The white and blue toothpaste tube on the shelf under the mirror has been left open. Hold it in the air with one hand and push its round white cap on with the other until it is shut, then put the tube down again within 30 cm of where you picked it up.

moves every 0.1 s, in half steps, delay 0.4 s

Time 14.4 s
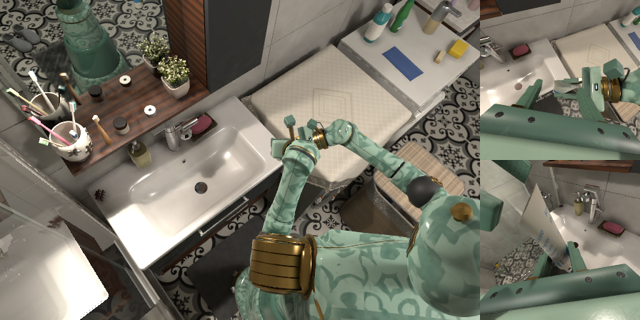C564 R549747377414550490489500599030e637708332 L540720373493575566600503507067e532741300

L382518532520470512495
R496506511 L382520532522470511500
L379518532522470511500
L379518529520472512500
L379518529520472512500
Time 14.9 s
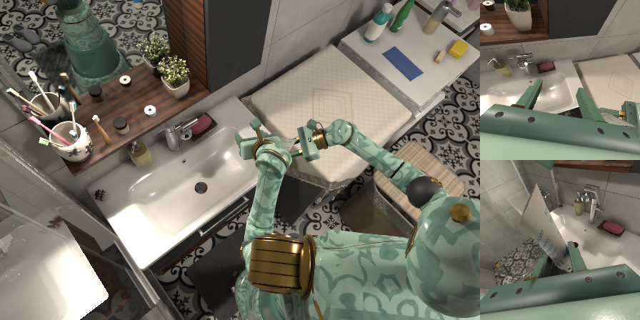C564 R548747377414550490489500599030e637708332 L510722380469561573594508533062e518743293

L382520529520470512500
L383518531520470512500
L386520534520472512500
L388528537520474512500
L400540545518476509500
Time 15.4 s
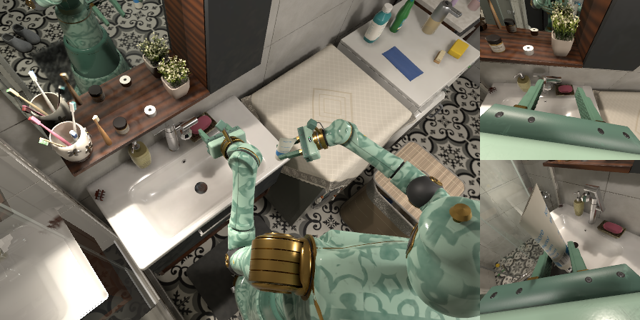C564 R548747377414550490489499599030e636708332 L479724386445543572581506558062e509743289

L417546550515478509500e520498528
L440544547511484507500e523498525
L459536536507490505500e528502516
L479522522
L493512511501500502500
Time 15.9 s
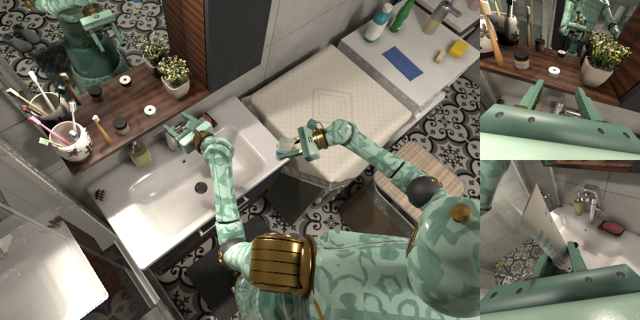C564 R548747377414550490489500599030e637708332 L452730395426527562565501576062e505741296

hold
hold
hold
hold
hold
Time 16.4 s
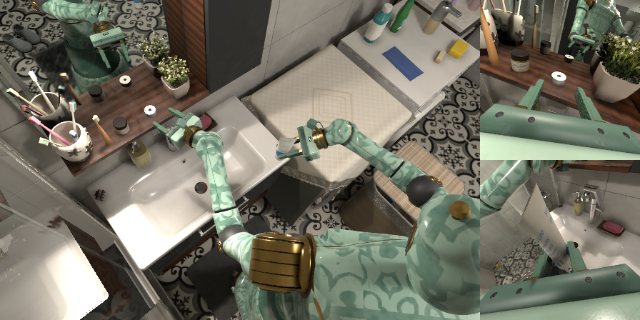C564 R548747377414550490489500599030e637708332 L447733399423523560561500579062e505740300

hold
hold
hold
L499508508
hold
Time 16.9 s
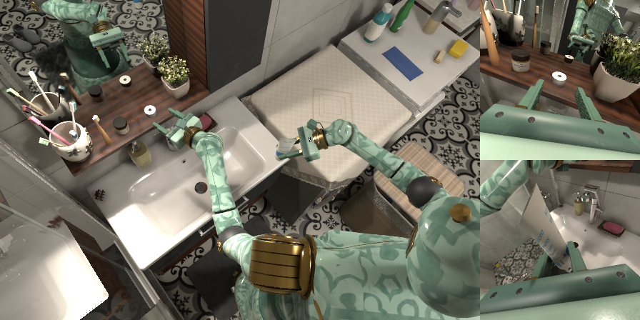C564 R548747377414550490489500599030e637708332 L447733399423523560561500579062e505740300

hold
hold
hold
L496506508
L490510513
L476516522
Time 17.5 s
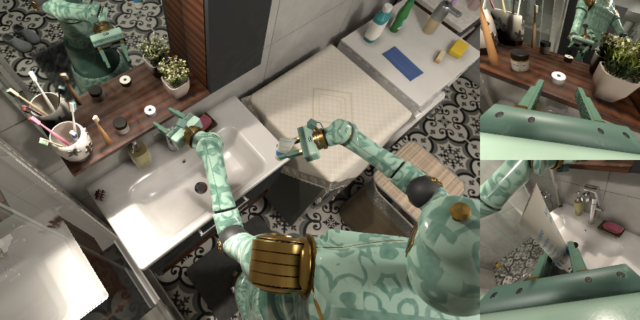C564 R548747377414550490489500599030e637708332 L447734399423523560561500579062e505740300

L464520532
L456524538498500501500
L458526537
L465524533500502503500
L473518527
L481514521
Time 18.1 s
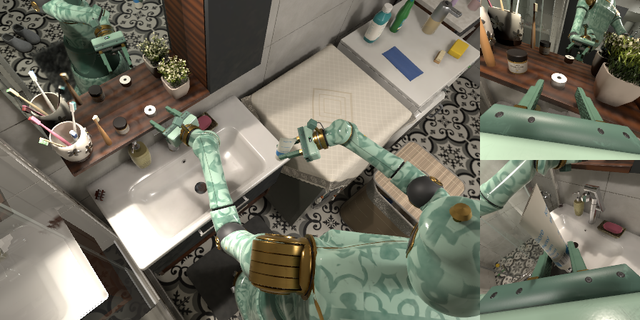C564 R548747377414550490489499599030e637708332 L441736403423523560561500579062e502737305

L487512516
hold
L495508509
hold
L495508509500500500492
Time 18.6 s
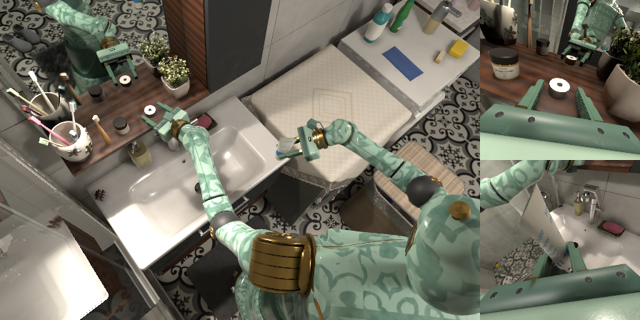C564 R548747377414550490489500599030e637708332 L435739408423522560562500579062e499734310

hold
L498508510498500501492
L498508510
L496508508500500500492
hold
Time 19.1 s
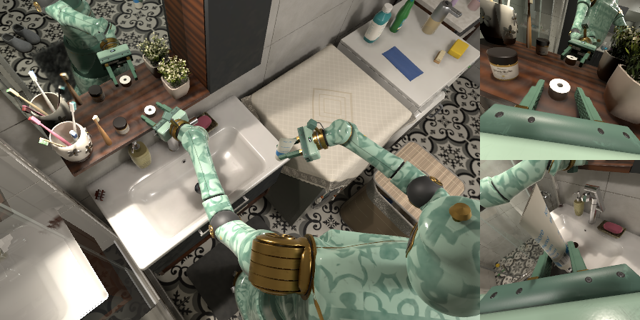C564 R548747377414550490489500599030e637708332 L435739408423522560561500579054e498734310

L496508508500500500492
L496508508
L496508508498502501492
hold
hold
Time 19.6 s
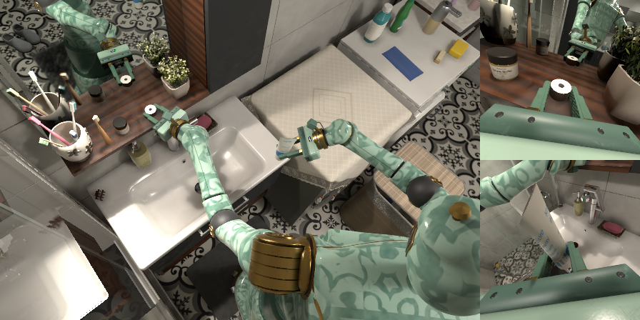C564 R548747377414550490489500599030e637708332 L435739408423522560561500579037e499734310

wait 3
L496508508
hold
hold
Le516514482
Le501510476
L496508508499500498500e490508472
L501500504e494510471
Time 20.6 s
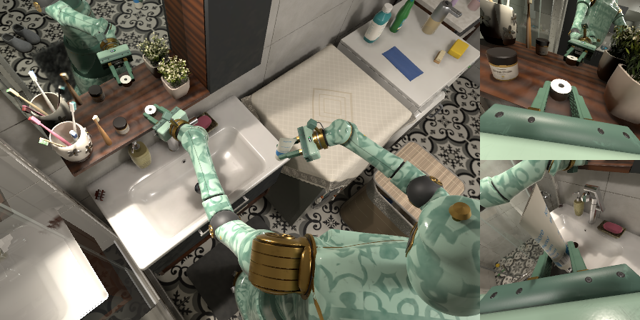C564 R548747377414550490489500599030e637708332 L435739408423522560562501579037e498734310

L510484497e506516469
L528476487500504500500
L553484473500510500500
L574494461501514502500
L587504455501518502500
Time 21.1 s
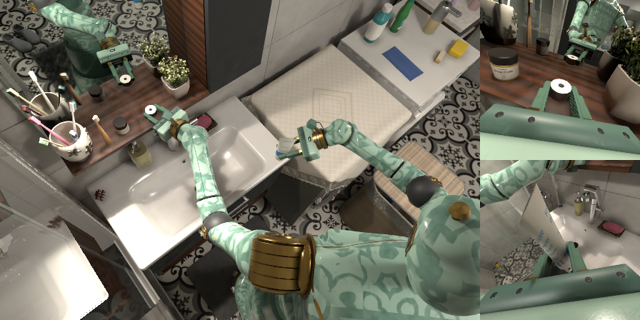C564 R548747377414550490488500599030e637708332 L436736407423523560562500579037e493733307

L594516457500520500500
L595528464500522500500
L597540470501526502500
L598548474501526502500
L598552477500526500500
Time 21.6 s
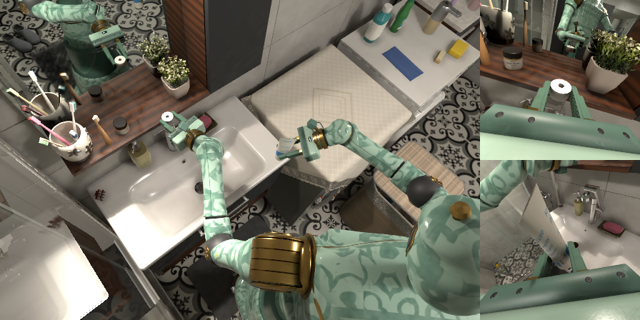C564 R548747377414550490488500599030e637708332 L456734397432522570571500570037e497740290

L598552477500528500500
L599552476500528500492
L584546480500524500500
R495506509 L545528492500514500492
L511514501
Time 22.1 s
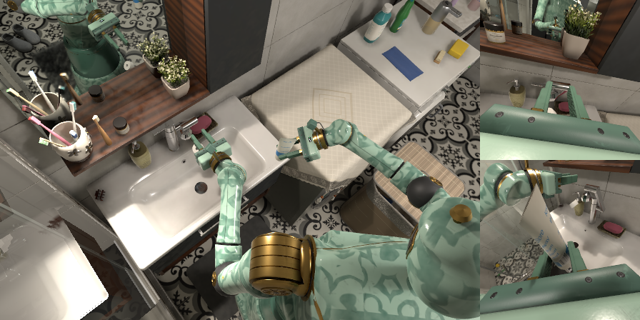C564 R548747377414550490489500599030e636708332 L482745388449522583585500552029e503743273

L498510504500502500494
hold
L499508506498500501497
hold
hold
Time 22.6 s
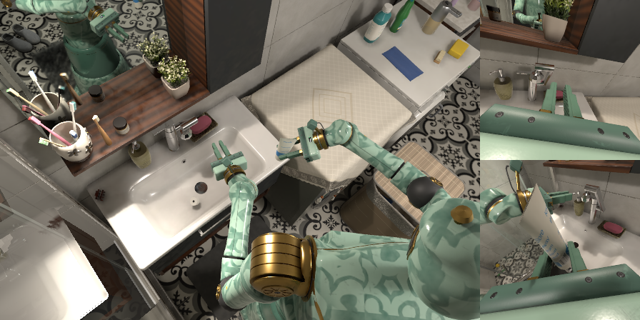C564 R548747377414550490489500599030e636708332 L493750385459522588591500542007e505743267

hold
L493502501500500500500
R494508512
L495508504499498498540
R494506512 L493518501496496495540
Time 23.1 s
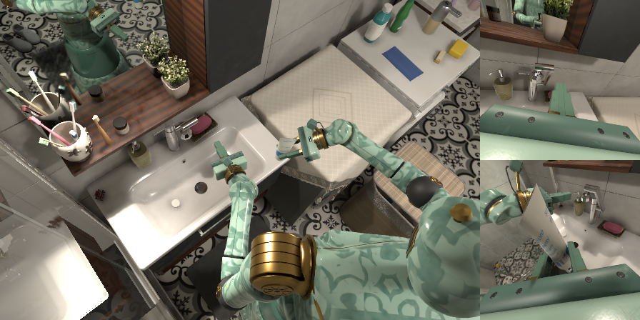C564 R548747377414550490489500599030e636708332 L493750385458522588590501543000e505743267

L485526497492490491540
L476538489487484487528
L469546484483480483500
L464552481484476480500
L465554479482474478500
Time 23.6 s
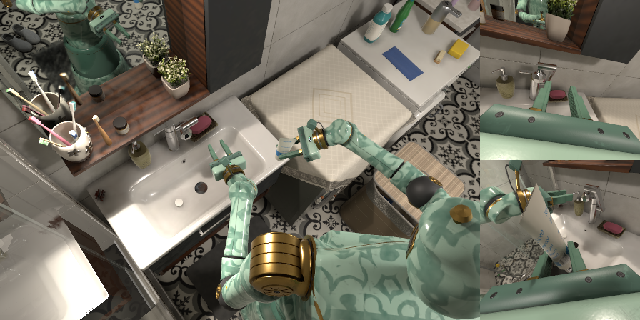C564 R548747377414550490489500599030e636708332 L491752384455525586588499547043e506743267

L465556479481474480500
L467556478481476480500
L465554479482476478500
L467554478481474477500
L467554478479474478500
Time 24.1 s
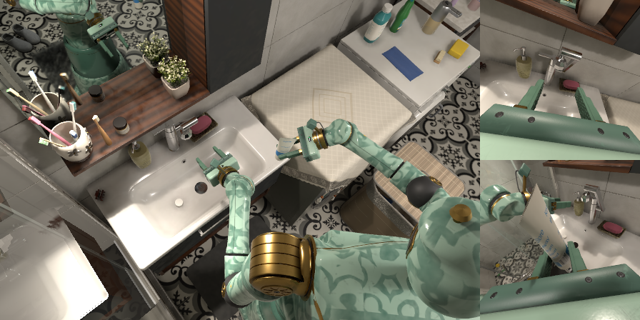C564 R548747377414550490489500599030e636708332 L482763378444545570575492565062e510744270

L467554478481476480500
L467554478481476480500
L468554477481474480500
L469552478481474480500
L468552480481476480500
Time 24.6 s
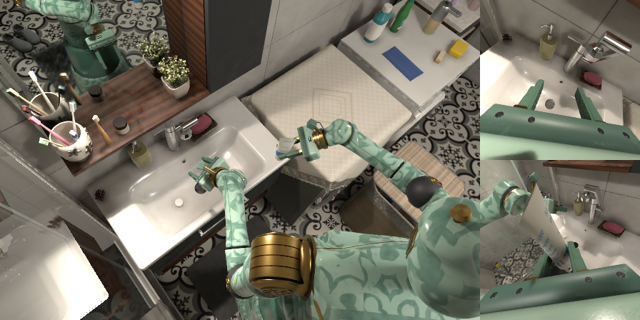C564 R548747377414550490489500599030e636708332 L473776371442568545554491584062e512744276

L468550480481476480500
L471546480484478480500
L479536486487484485500
L484526493490490490500
L490516498495494497500
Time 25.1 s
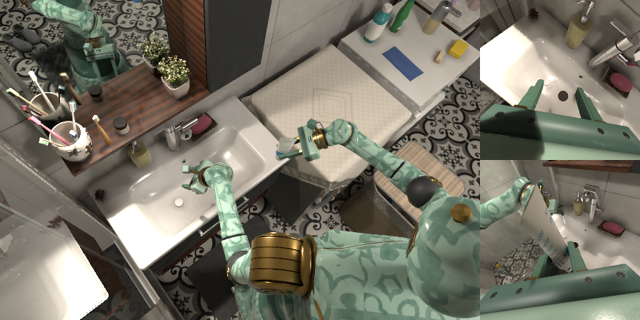C564 R548747377414550490489500599030e636708332 L466787364448582522534496594062e511744285

hold
hold
hold
hold
hold
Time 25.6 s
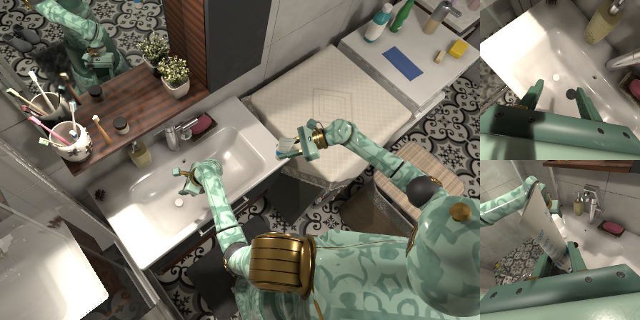C564 R548747377414550490489500599030e636708332 L463791361453587512524500597062e510743289

L495508504
L495510504
hold
hold
hold
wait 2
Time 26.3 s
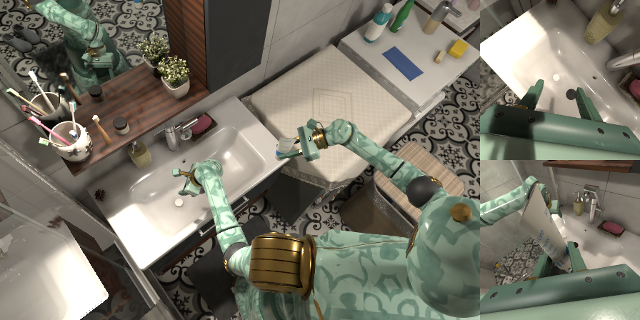C564 R548747377414550490489500599030e636708332 L463792361453587512524500597062e510743289

R496510511 L495510504
R496520511e557522494 L495520504e537520482
R495532509e560536498 L497532505e550534488
R495544509e560548498 L497544505e552546488
R494552512e557552497 L495554507e550548488
R496558511e556556496 L494560505e550548488
R496558511e556556496 L495560504e545548486
R495554509e557554497 L497554503e543548483
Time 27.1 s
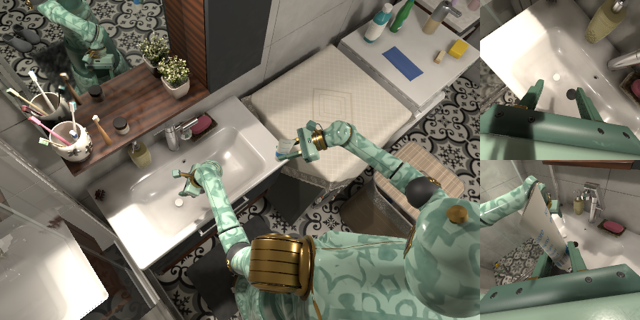C564 R548751377414550490488500599030e637712332 L463795361453588512525500597062e513748291

R495550509e557552497 L498550504e541548484
R496544508e560552498 L498546504e539546484
R498546510e558552499 L498548504e539546484
R496548508e556552499 L498550504e540546486
R495548509e556552499 L495548504e540546486
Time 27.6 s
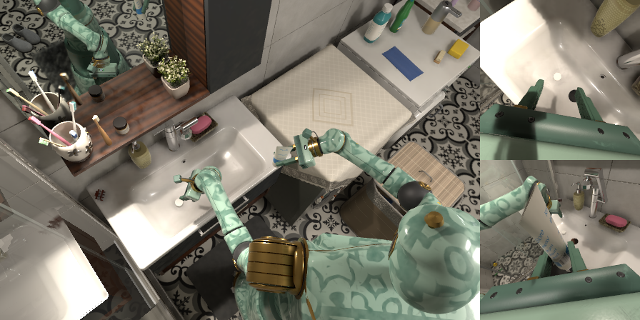C564 R548765377414550490488500599030e637724333 L463809361453588512525500597062e518759293

R495548509e556552499 L495548504e540546486
R496548508e556552499 L497550505e540546486
R496548508e556552499 L498550504e538544487
R496546508e556550499 L498546504e538544487
R496546508e557550500 L498546504e541544487
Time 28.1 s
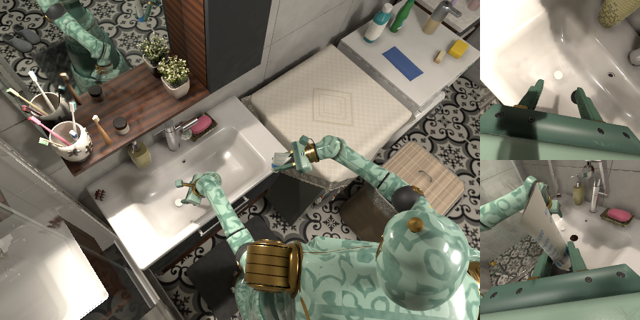C564 R548776377414550490489500599030e639735334 L462820361453588512525500597062e521770294

R495544507e557550500 L497546505e542544489
R495538507e558546502 L497542503e542544489
R496528508e559538503 L497530503e542538489
R498516507 Le541520490
hold
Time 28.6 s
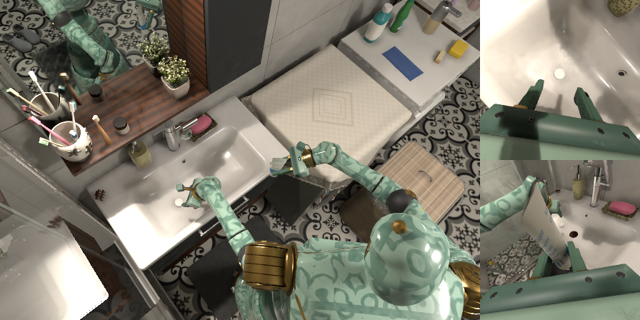C564 R548787377414550490489500599030e641746335 L463831361453588512525500597062e524781295

hold
hold
hold
hold
hold
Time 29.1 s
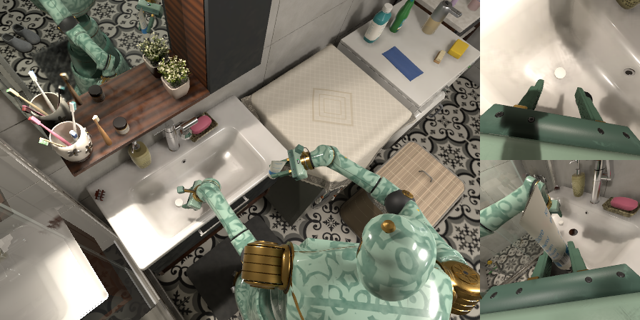C564 R549789377414550490489500599030e643750336 L463834361453588512525500597062e526786296

hold
L491522508
R495506507 L485540510
L477556513
L471566516
L470570517
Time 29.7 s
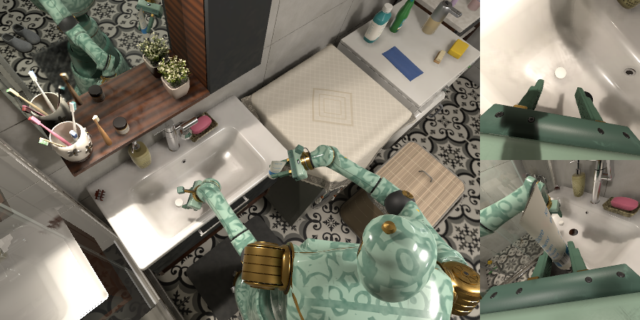C564 R549789377414550490489500599030e642750336 L462835361453588512525500597062e525786297

L470570517498502501500
L473564514
L475558513
L476550512
L477544513
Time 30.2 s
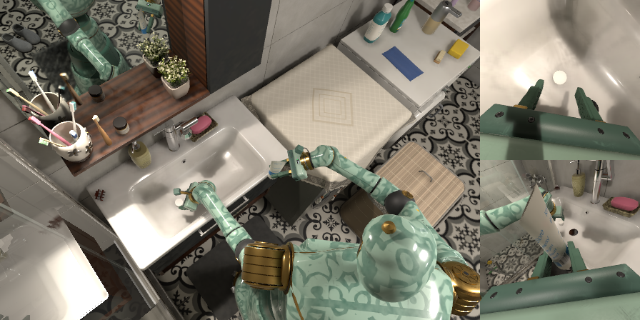C564 R548790377414550490489500599030e642750336 L456850364453588512525500597062e518785302

L483536511
L486528509
L491520508
hold
hold
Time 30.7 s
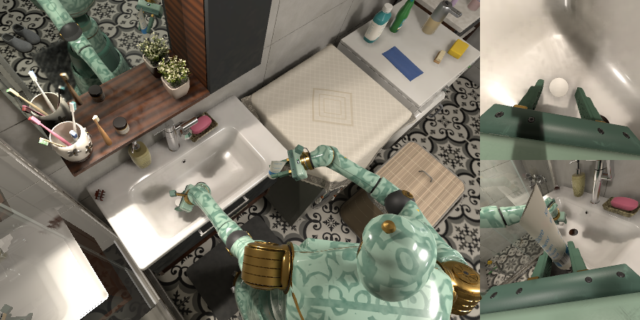C564 R548790377414550490489500599030e643750336 L451860366453588512525500597062e511782309

L495510507500500500492
hold
L495512507500502500492
hold
L495512507500500500492
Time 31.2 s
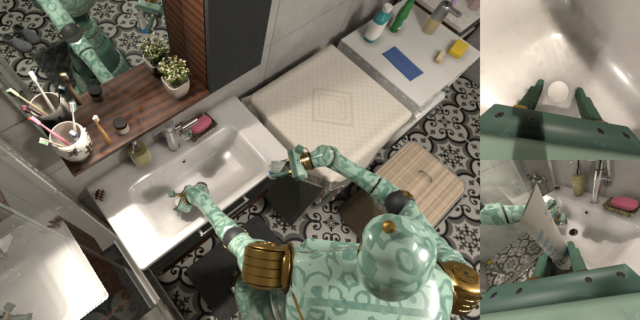C564 R548790377414550490489500599030e643750336 L450861366453588512525500597055e509781309

hold
L495510507498500501492
hold
hold
hold
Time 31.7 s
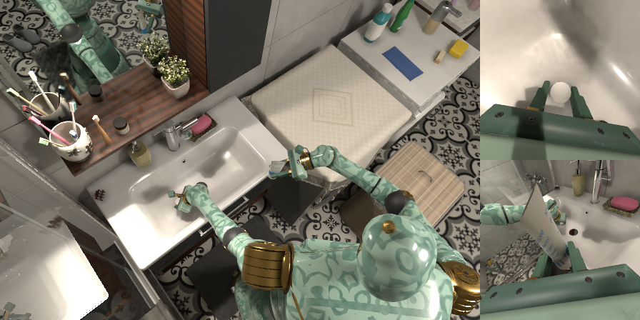C564 R548790377414550490489500599030e642750336 L450861366453588512525500597039e509781309

L497512505500500500492
hold
hold
hold
hold
hold
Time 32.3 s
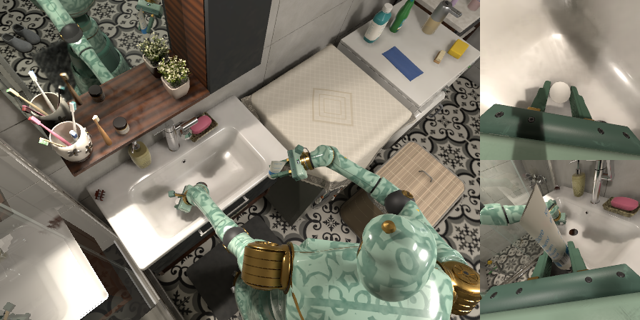C564 R548790377414550490489500599030e642750336 L450861366453587512525500597037e510781309

L495492507
L495474507
L498466504
L497470503
L495486504
hold
L497510505
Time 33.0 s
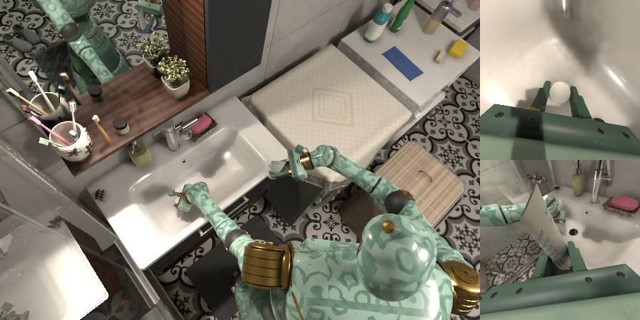C564 R548790377414550490489500599030e642750336 L450854366453587512525500597037e512783307

hold
R498504507 L498508507
R498498507e546498493 L497502505e532502479
R495486507e543484493 L495490507e534490482
R495474507e542470491 L494478505e537476485
R495464507e542462491 L497468505e540466486
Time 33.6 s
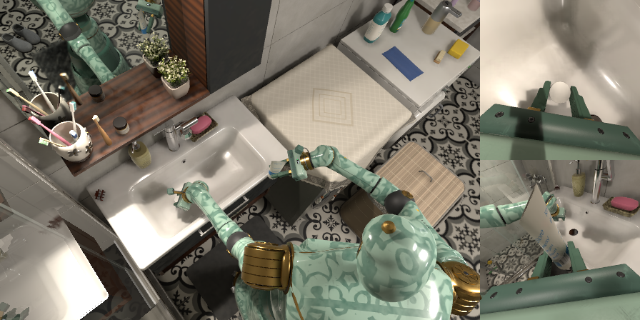C564 R548789377414550490489500599030e643750336 L450852366453587512525500597037e513783306

R498454507e545456492 L497458505e541462484
R496452508e546454493 L497454505e543462483
R496460508e545458492 L495462507e540464483
R496464508e544462490 L495468507e539464484
R496466508e544462490 L495468507e537464482
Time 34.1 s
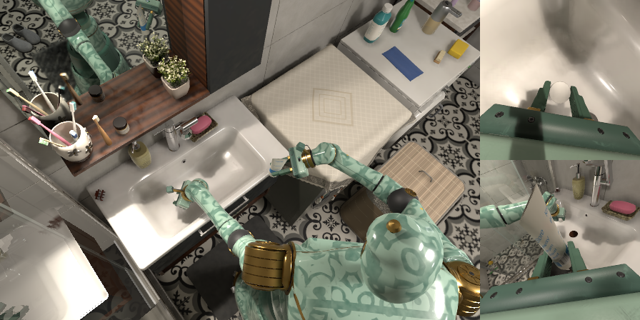C564 R548780377414550490488499599030e642741336 L450843366453587512525500597037e514775307

R495462509e545460492 L495466507e540464483
R495462509e545462492 L495466507e542466481
R496466508e548464492 L497468505e542466481
R496466508e548464492 L497470505e542466481
R495466509e548464492 L497470505e540466483
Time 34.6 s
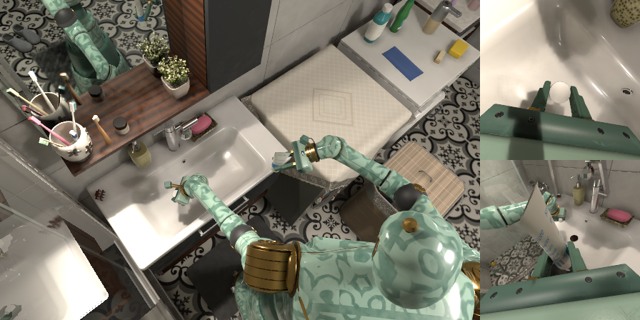C564 R549770377414550490488500599030e641729335 L450832366453587512525500597037e515762308

R495464509e548464492 L495468507e542466481
R495466509e551464492 L495468507e542466481
R495468509e551464492 L495470507e543466483
R496466511e552464494 L495468507e544466482
R495468509e552466494 L496470508e546466483
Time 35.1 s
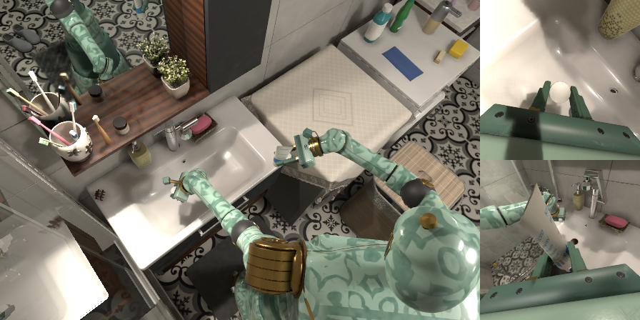C564 R548757377414550490489500599030e639717334 L450820366453587512525500597037e515751309

R495476509e549470491 L496480508e541466484
R495490509e551484492 L495494507e541478484
Le544498482
hold
R496506511
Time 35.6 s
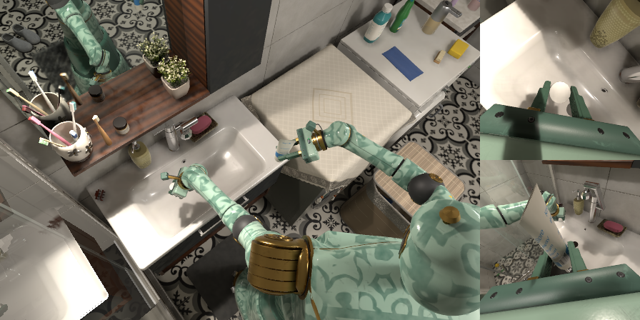C564 R548748377414550490489500599030e638706334 L450811366453587512525500597037e515739310

hold
hold
hold
hold
hold
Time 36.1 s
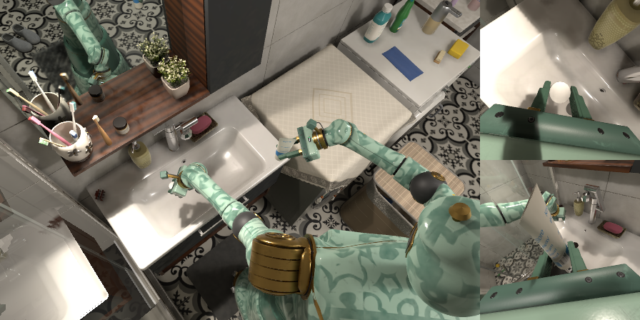C564 R548747377414550490489500599030e638705334 L450810366453587512525500597037e515737310

L496490511500502500500
L497468515500506500500
L495440522498508501500
L493422526498508501500
L491408530500510500500
L491404530499510498500
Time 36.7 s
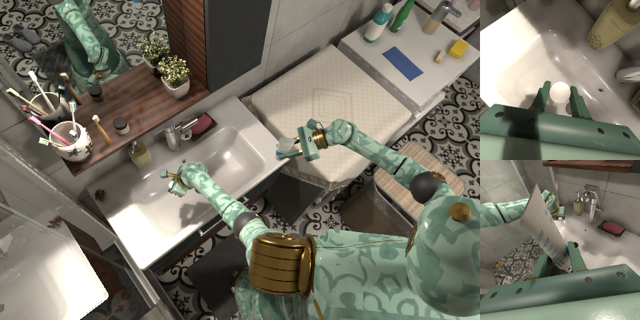C564 R548747377414550490489500599030e638705334 L450804367453587513527500596037e516738310

L491404530499510498500
L493402532498510501500
L493402532498510501500
L493402532500510500500
L490402532499512498500
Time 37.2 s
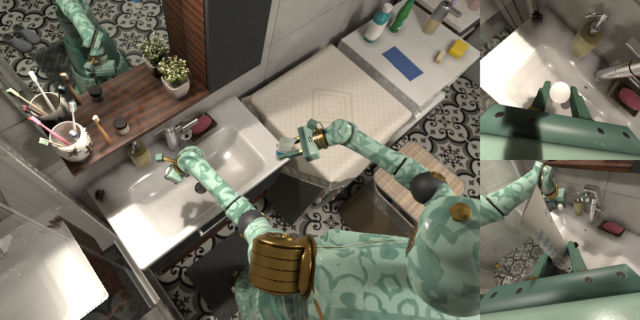C564 R548747377414550490489500599030e638705334 L449778373455587517535500594037e519736313

L490402532497512500500
L488402533498510501500
L488404536498510501500
L478418546498510501500
L466440559500508500500
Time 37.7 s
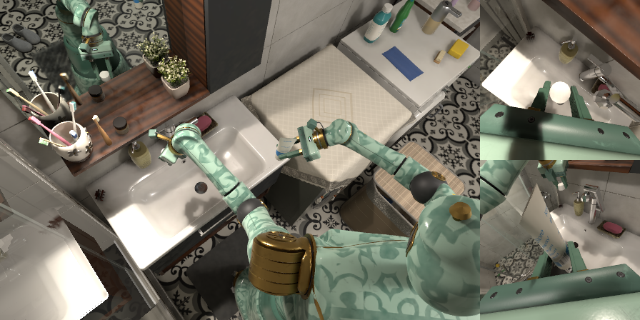C564 R548747377414550490489500599030e638705334 L448751379456587521544500590037e517731321

L453470566500504500500
L446494573
L444510571500502503500
L449516565
L464520548
